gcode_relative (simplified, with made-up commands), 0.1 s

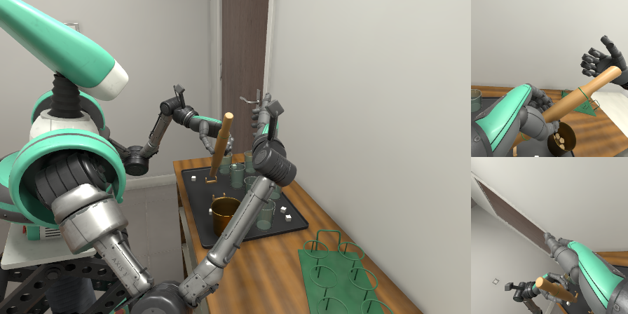R 451 -193 1171, -26 97 3, 97 26 5, 0, tips 64 96 80, 23 80 105, 5 85 111, -13 78 105, -32 68 91. L 441 -84 1042, -12 -83 -55, -98 17 -5, 26, tips 15 -26 124, 21 -66 125, 4 -66 125, -13 -66 121, -28 -63 109. Base. Camera 117 -775 1387, 43 79 -44, 88 -47 2

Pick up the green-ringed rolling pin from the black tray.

T2 G91 G1 X-2.5 Y-10.4 Z6.6 A-4.0 B1.2 C-0.2 S11.0
